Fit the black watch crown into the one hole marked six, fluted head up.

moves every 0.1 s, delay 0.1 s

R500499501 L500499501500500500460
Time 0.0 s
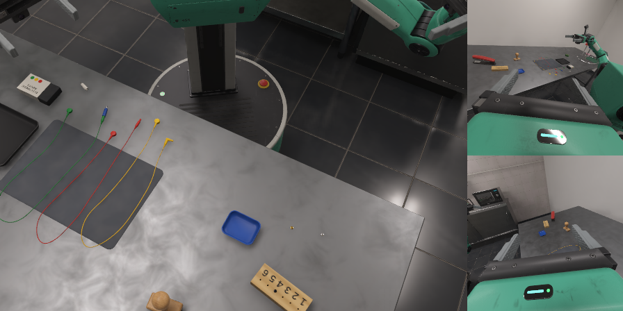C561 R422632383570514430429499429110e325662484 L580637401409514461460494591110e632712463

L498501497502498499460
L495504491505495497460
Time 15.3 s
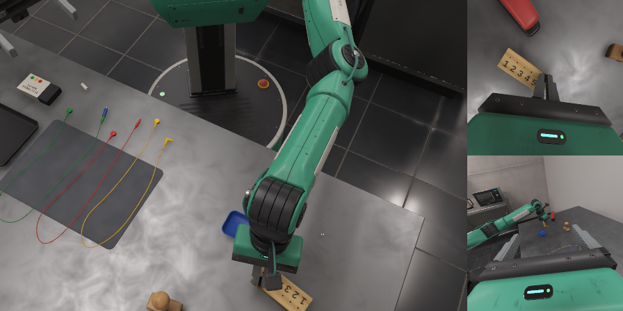C561 R422632383570514430429500429110e325662483 L513705297493596471403500523005e554671397

hold
L501498502
L501498502500500500511
hold
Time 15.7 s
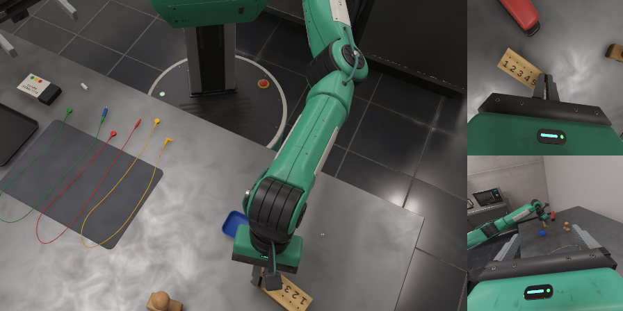C561 R422632383570514430429500429110e325662484 L514705297493596471403500523007e554671397

hold
hold
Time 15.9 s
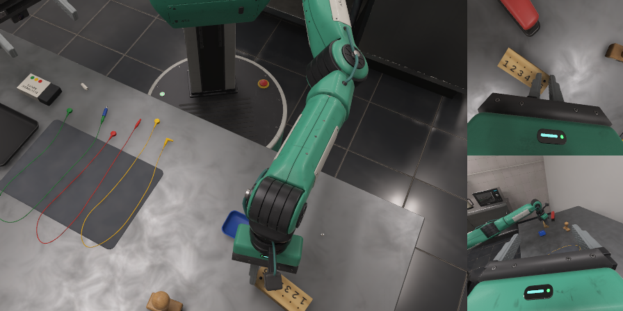C561 R422632383570514430429500429110e325662484 L514705297493596471403500523016e554671397

L501498501500500500506
L501496501
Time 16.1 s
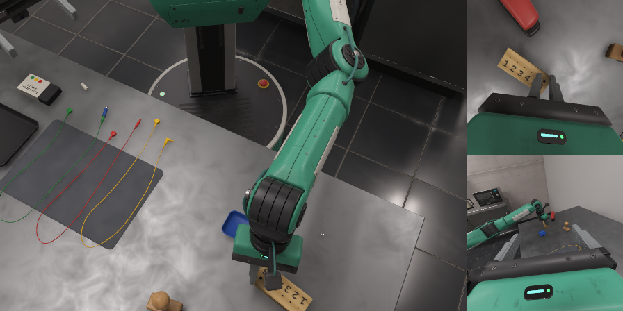C561 R422632383570514430429500429110e325662484 L514705297494596471403500523022e554671397

L501493502499500500523
L501486502497500501500
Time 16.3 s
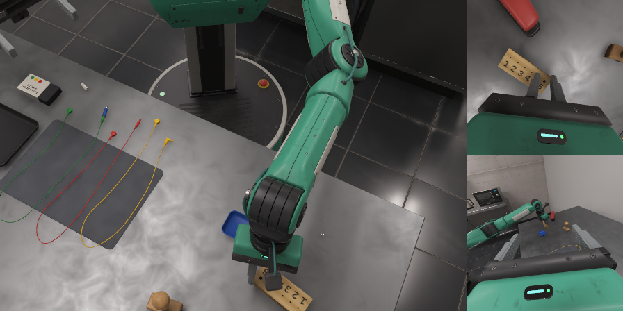C561 R422632382570514430429500429110e325662484 L513704297494596471403500523043e554670397

L501478503494500501500
L503469508490500502500e525504502
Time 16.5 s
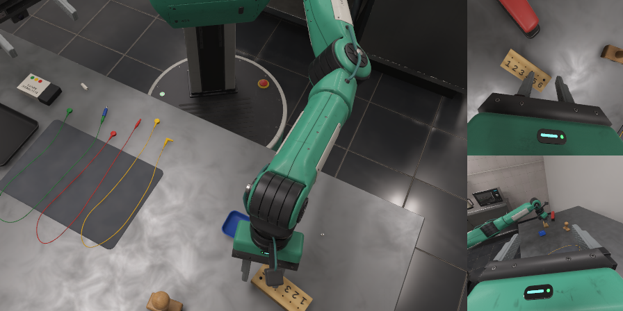C561 R422632382570514430429500429110e325662484 L513701297493595469403500523045e555670397

L504462515487500503500e536508505
L505463522486500503500e539509507
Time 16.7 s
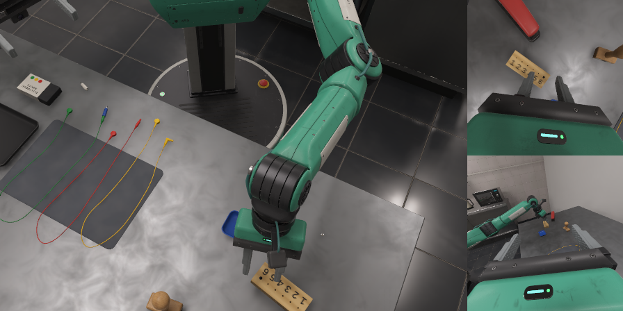C561 R422632383570514430429500429110e325662484 L514692300491590458403501522045e566672398

L505468527487500502500e538510510
L504476524490500502500
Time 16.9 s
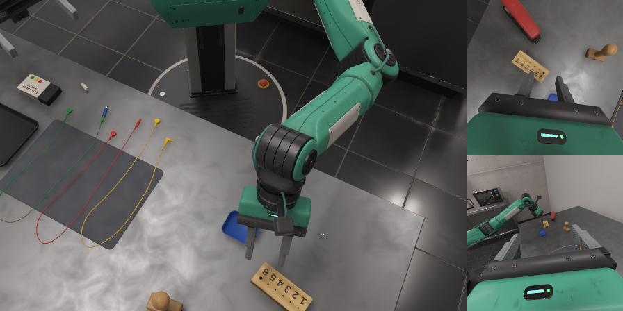C561 R422632383570514430429500429110e325661484 L515684306490585449403502522045e575674400

L503486517494500502500
L502494509497500501500
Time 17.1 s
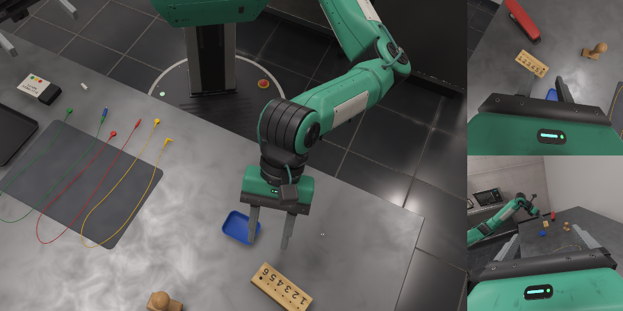C561 R422632383570514430429500429110e325661484 L516681310489582445402502522045e579675402

hold
hold
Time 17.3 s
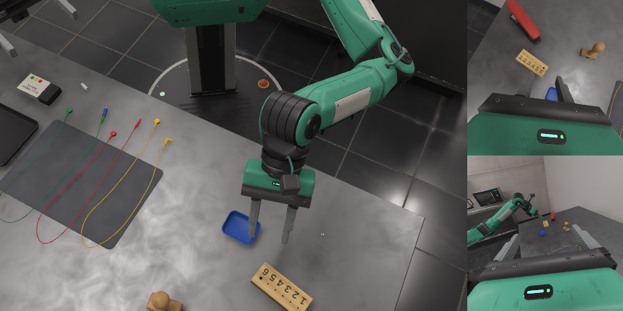C561 R422632382570514430429500429110e325661484 L516681310489582444402502522045e580675402

hold
hold
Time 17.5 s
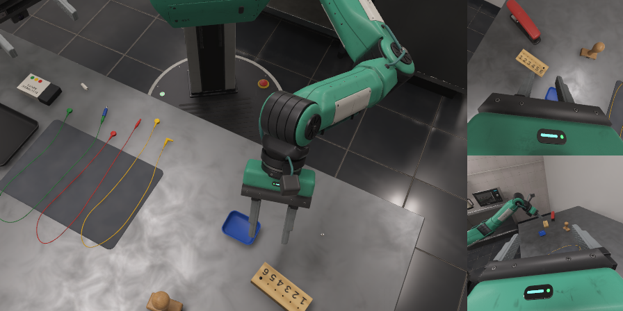C561 R422632382570514430429500429110e325661484 L516681310489582444403502522045e580675402

hold
hold
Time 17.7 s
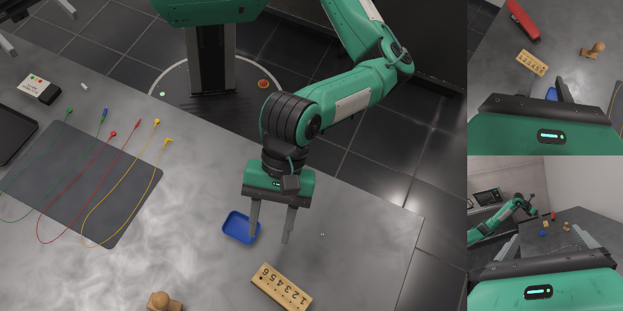C561 R422632383570514430429500429110e325661484 L516681310489582444403502522045e580675402

hold
hold
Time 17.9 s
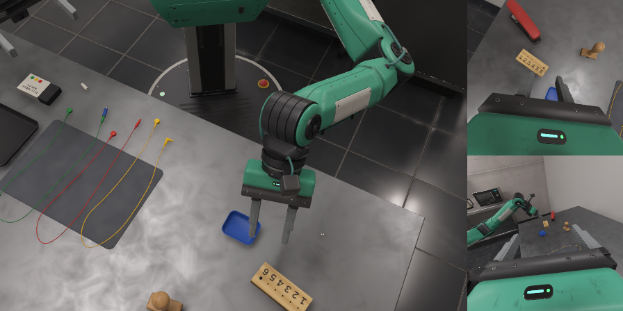C561 R422632383570514430429500429110e325661484 L516681310489582444403502522045e580675402

hold
hold
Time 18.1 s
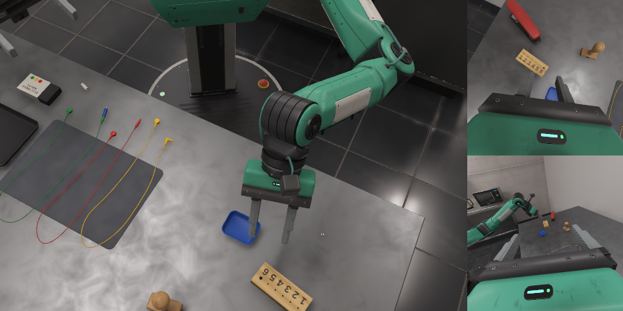C561 R422632383570514430429500429110e325661484 L516681310489582444403502522045e580675402

done
